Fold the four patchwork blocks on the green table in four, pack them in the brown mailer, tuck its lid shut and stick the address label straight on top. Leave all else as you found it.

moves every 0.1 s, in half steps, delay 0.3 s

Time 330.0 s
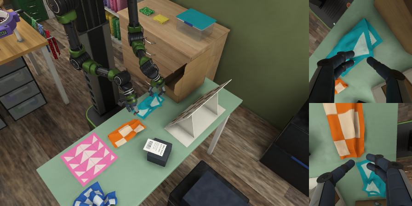C551 R476780462504600495438507578026t500478645i512521647m488521647e392734527 L512784501493600500600507498028t500523645i512478647m488478646e475732586

R458472468495508497500t500499500i500502500m500501500 L460502469497458505500t500501500m500499500
R460472469495512497500t500499500m500501500 L458502468497458505500m500499500
R459472470497514498500t500499500m500501500 L457504467500458504500t500501500i500499500m500499500
R459474470497516498500t500499500m500501500 L458506465497456505500m500499500
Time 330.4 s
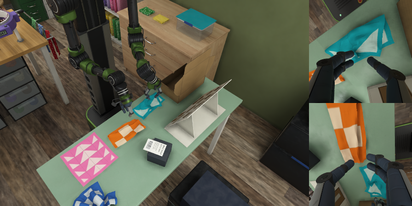C551 R469776456506600492441510580028t500477646i512522647m488522647e390734529 L506784496490599497597510521030t500524645i512477647m488478647e476730580

R460474469495516497500t500499500i500501500m500501500 L456508464497456505500t500501500m500499500
R460476469495516497500t500499500m500501500 L456510464497458505500
R460476469495516497500t500499500m500501500 L454512463497458505500t500501500i500499500m500499500
R462478470495514497500m500501500 L456514464500460504500
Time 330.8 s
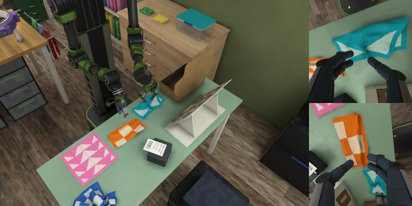C551 R463771451507599490447512584030t500476646i512523647m488523647e389734530 L499784491489599493589513543031t500525645i512476647m488476647e475728573

R465480472497514498500 L458516468500464504500
R470484476497512498500 L464514471498470503500
R476488482 L471512479498476503500
R485492489497506501500 L483506486
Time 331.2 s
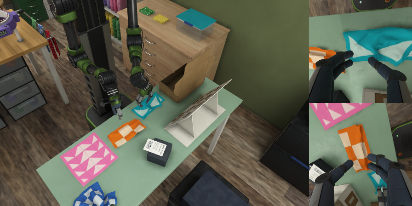C551 R457768446508599487454515588032t500475646i512524647m488524647e388734531 L492787484488599490577516562033t500526646i512476647m488476647e475725566

L491502495499492502500
R497496501
L499498502
hold
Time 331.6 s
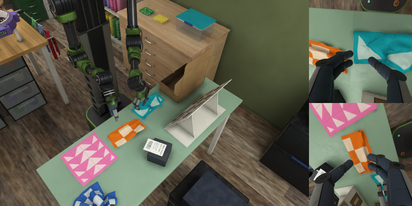C551 R453766442507599485459517590032t500475646i512524647m488524647e388734532 L488789481488599488568517571033t500526646i512475647m488475647e474723561

hold
L511500509501500498500t500501500i500499500m500499500
L526500519504502497500t500503500i500497500m500497500
L542504531506502494500
L553506536509502491500t500503500i500497499m500497500
L555512540510504490500t500503500i500497499m500497500
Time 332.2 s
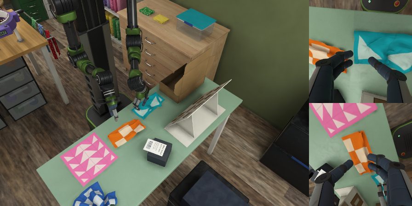C551 R453766442507599485459517590032t500475646i512524647m488524647e388734532 L488789481489599488568517572034t500526646i512475647m488475647e474723561

L553516536510504490500t500503500i500496500m500496500
L546520533510504490500i500497500
L540524527509502489500t500503500i500497500m500497500
L531534522508502490500
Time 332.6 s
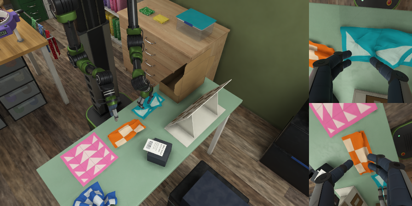C551 R453766442507599485459517590032t500475646i512524647m488524647e388734532 L496790486492599493570511571042t500530646i512472646m488471647e476724563

L525544521507502492500t500502500i500498500m500498500
L517544514506500494500
L510540510t500501500
L505526507502500497500
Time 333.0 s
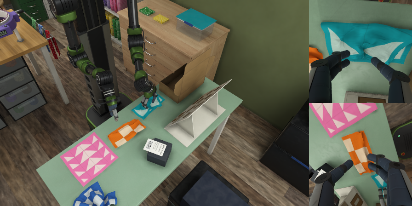C551 R453766442507599485459517590032t500475646i512524647m488524647e388734532 L503795490498600498571503570048t500533646i512468647m488468647e477724563

hold
hold
hold
hold
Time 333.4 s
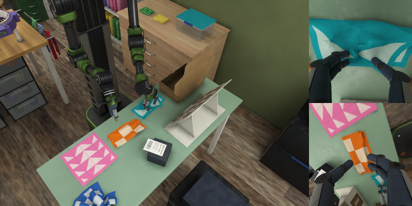C551 R453766442507599485459517590032t500475646i512524647m488524647e388734532 L505801492500600500571500570049t500534646i512468647m488467647e477723562

hold
L500500500
L500502500
hold
L499502502
hold
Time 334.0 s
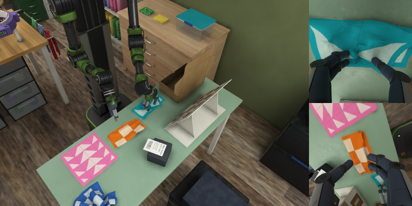C551 R453766442507599485459517590032t500475646i512524647m488524647e388734532 L505801492500600500571500570049t500534646i512468647m488467647e477723562

hold
L501500503
L501502503
hold
hold
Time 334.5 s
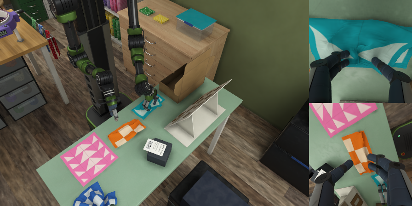C551 R453766442507599485459517590032t500475646i512524647m488524647e388734532 L505802492500600500571500570049t500534646i512468647m488467647e477723562

hold
L499502502t500503500i500497500m500497500
Lm500496500
Lt500502500
Lt500501500i500497500m500496500
Lt500504500i500495500m500494500
Li500494500m500494500
Lt500504500m500494500
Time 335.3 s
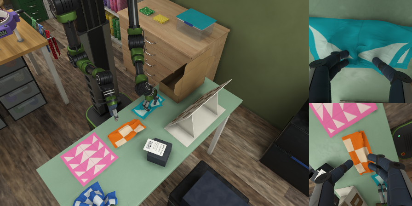C551 R453766442507599485459517590032t500475646i512524647m488524647e388734532 L505802492500600500571500570053t500536645i512466646m488466646e478723561

L498502503t500503500i500496500
Lt500505500i500494500m500494500
Li500494501
L501502503t500507500i500492501m500493500
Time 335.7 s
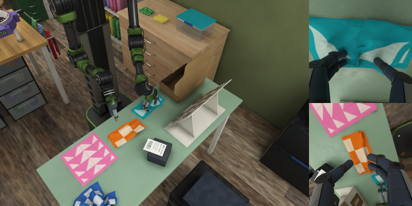C551 R453766442507599485459517590032t500475646i512524647m488524647e388734531 L505802492500600500571500570061t500539645i512462646m488461646e478723561

Li500493501
Lt500505500i500491500m500493500
L499502502t500501500i500492500m500498500
Lt500502500i500490500
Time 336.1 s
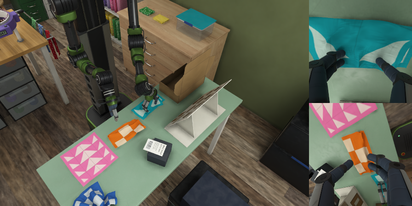C551 R453766442507599485459517590032t500475646i512524647m488524647e388734531 L505802492500600500571500570072t500545645i512458647m488455646e477723562

hold
Lt500504500i500491499m500498500
Lt500504500
Lt500507500i500491499m500495500
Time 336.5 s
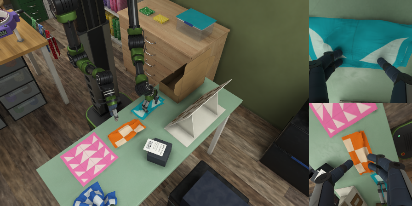C551 R453766442507599485459517590032t500475646i512524647m488524647e388734531 L505802492500600500571500570079t500548645i512451647m488452646e478723562

Lt500507500i500494500
Lt500506500m500495501
L499502502i500499501
Lt500503500i500498500m500495501
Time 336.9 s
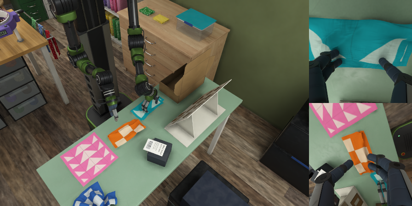C551 R453766442507599485459517590032t500475646i512524647m488524647e388734531 L505802492500600500571500570089t500553646i512444646m488450646e478723561

L498504503t500501500i500499500
Lt500501500i500497500m500493500
L498502503i500501500
Lt500504500i500500501m500491499
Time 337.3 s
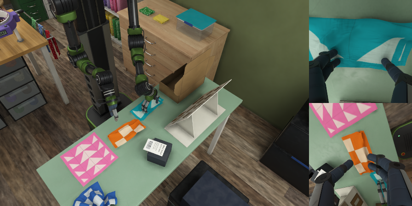C551 R453766442507599485459517590032t500475646i512524647m488524647e388734531 L505802492500600499571500570097t500557646i512441646m488445647e478723562

Li500501500
Lt500507500i500498500m500492499
Lm500498500
L501504503t500508499i500494500
Li500494500
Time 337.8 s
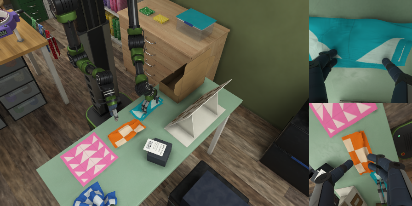C551 R453766442507599485459517590032t500475646i512524647m488524647e388734531 L505802492500600499571500570104t500560646i512440647m488437647e477723562

L501502503t500506499i500493500m500501500
hold
Lt500501500m500501500
Lt500495501i500502500m500503501
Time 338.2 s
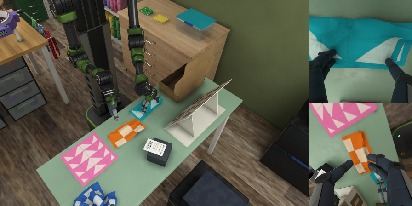C551 R453766442507599485459517590032t500475646i512524647m488524647e388734531 L505802492500600500571500570114t500567645i512437647m488435646e478723561

Lt500488503i500508502m500507502
L498502503t500483503i500513502m500512502
L498502503t500484503i500513502m500512502
L498494503t500487501i500511501m500510501
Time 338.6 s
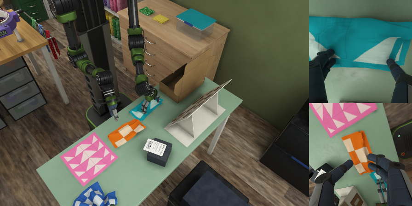C551 R453766442507599485459517590032t500475646i512524647m488524647e388734531 L505802492500600500571500570117t500569645i512435647m488436646e478723561

L498484503499500502500t500493500i500507500m500506500
L496466503497500505500
L495450502494500506500t500500499i500502499m500502499
L492450502494500506500t500502499i500500499m500500499
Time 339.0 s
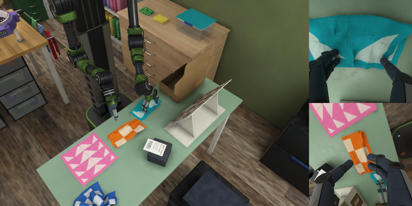C551 R453766442507599485459517590032t500475646i512524647m488524647e388734531 L505802492500600500571500570091t500553648i512445648m488446648e477723561

L490460501495500504500t500504499i500498499m500497499
L491474500495498504500t500506499i500495499m500495499
L489482499t500502499i500498499m500498499
L489488499498498503500t500499500i500502500m500502500
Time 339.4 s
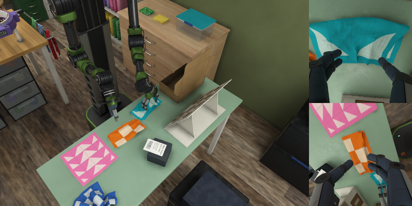C551 R453766442507599485459517590032t500475646i512524647m488524647e388734531 L504796492498600498571503570083t500550647i512450648m488450648e477725564

L488488498498498503500t500501499i500500499m500501500
L489490496t500500499i500501500m500501500
L489490496496498503500t500491500i500507500m500507500
L489490496t500496500i500505500m500504500
